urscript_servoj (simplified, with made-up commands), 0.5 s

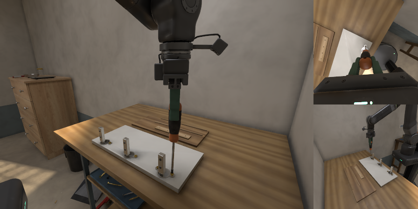R joints 4 26 93 0 61 41, 486 -99 1004, 0 0 -100, -72 -70 0, 31. Torso joints 455. Base. Camera 248 -323 1120, 61 74 -28, 77 -64 -1
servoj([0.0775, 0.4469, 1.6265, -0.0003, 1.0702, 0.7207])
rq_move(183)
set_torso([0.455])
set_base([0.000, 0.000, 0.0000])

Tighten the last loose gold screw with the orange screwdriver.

servoj([0.0795, 0.4443, 1.6353, 0.0019, 1.0635, 1.9235])
rq_move(203)
